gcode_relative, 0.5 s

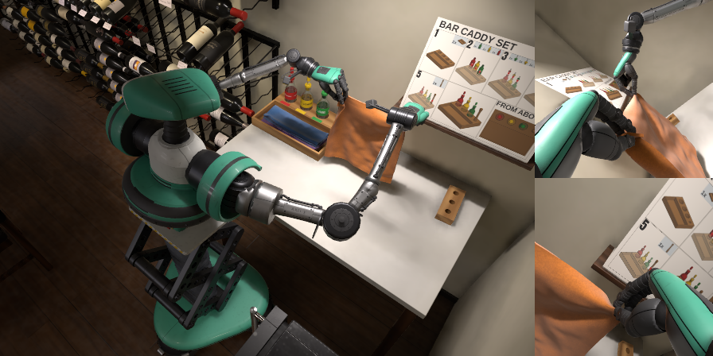R 603 -458 333, 31 3 -95, 95 2 31, 0, tips 19 45 121, 25 56 126, 6 48 122, -10 43 56, -22 42 51. L 593 -226 333, 16 -61 -78, 2 79 -61, 0, tips 16 -37 125, 24 -49 125, 6 -46 125, -10 -43 56, -22 -41 51. Base. Camera -386 -696 1169, 49 41 -77, 63 -78 -1

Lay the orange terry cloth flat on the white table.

T1 G91 G1 X-3.9 Y-7.6 Z-12.7
T2 G91 G1 X0.5 Y-0.2 Z-11.5
